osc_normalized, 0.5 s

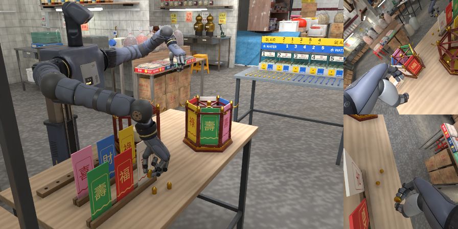R 636 -398 149, -33 -20 -92, 80 45 -39, 12, tips 15 33 124, 24 61 125, 6 60 125, -10 41 58, -21 41 53. L 447 339 352, 0 0 -100, -87 50 0, 40, tips 15 -19 124, 23 -75 126, 7 -74 125, -10 -41 66, -22 -39 60. Base. Camera 1018 -1141 652, -35 87 -34, 93 37 -1

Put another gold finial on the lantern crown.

[-0.316, 0.438, 0.443, 0.000, 0.000, 0.000, 1.00, 0.000, 0.000, 0.000, -0.001, -0.011, -0.001, 0.000, 0.000, 0.000, -0.006, 0.009, -0.012, -0.002, 0.005, -0.011, 0.000, 0.000, 0.000, 0.000, 0.000, 0.000, 0.16, 0.000, 0.000, 0.000, 0.000, 0.000, 0.000, 0.000, 0.000, 0.000, 0.000, 0.000, 0.000, 0.000, 0.000, 0.000, 0.000, 0.000, 0.000]
